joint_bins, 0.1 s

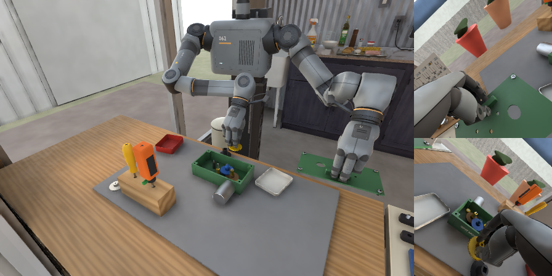R joints 57 15 -76 102 21 -99 100, 485 120 99, -1 1 -100, 99 -16 -1, 6, tips 17 33 123, 24 56 125, 6 54 123, -14 42 57. L joints 20 45 6 94 48 -78 -5, 615 446 163, 0 0 -100, -99 16 0, 6, tips 18 -37 124, 25 -60 124, 6 -58 124, -13 -38 60. Torso joints 668. Camera 1143 325 548, -76 -38 -53, -42 91 -4

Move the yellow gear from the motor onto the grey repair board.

124 127 123 123 124 133 130 0 128 128 128 128 128 128 128 128 128 128 128 128 128 128 128 128 128 128 128 0 128 128 128 128 128 128 128 128 128 128 128 128 128
